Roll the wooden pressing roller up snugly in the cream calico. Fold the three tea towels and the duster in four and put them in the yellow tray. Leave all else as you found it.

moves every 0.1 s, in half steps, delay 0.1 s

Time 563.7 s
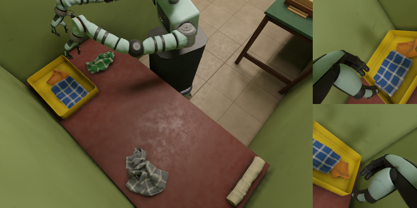C566 R363711464500600500414500448034t513516604i518563605m504563605e429694523 L388711423499600500586501551035t513484604i518437605m503437606e477692415

B478522452
B485515466
B493508484
hold
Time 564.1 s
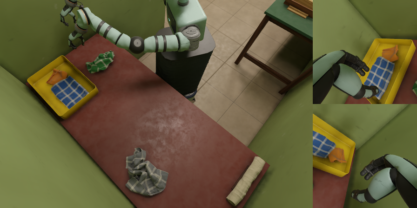C566 R371712481500600500408500460034t513516604i518563605m504563605e446693533 L391712438499600500592501539035t513484604i518437605m503437606e478692421

hold
hold
hold
hold
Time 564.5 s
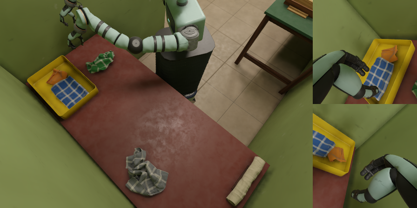C566 R370712482501600500408501460034t513516604i518563605m504563605e447693534 L389712438500600500592500539035t513484604i518437605m503437606e478692421

hold
hold
hold
hold
